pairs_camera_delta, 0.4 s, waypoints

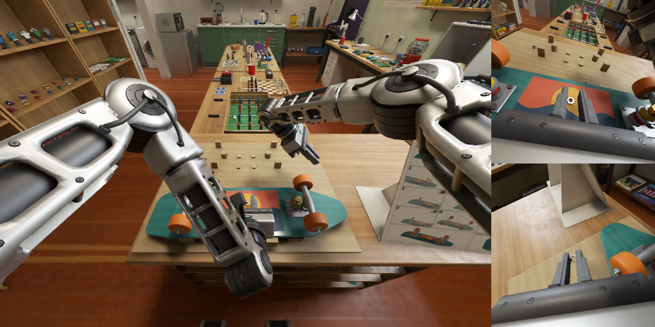R 222 -16 524, 73 62 29, -31 68 -67, 12. L 5 102 458, 0 -33 94, 100 0 0, 19. Base. Head 0 45. Camera 472, 0 -71 -71

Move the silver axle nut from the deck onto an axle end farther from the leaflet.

R: position x=+0 y=+0 z=+0 rotation rx=+0.0 ry=-0.1 rz=+0.1 grip=-12 | L: position x=+0 y=+13 z=+15 rotation rx=+0.0 ry=+0.1 rz=+0.0 | base forward=+0 left=+0 turn_left=+0.0 | head pan=-0.1 tilt=-0.1
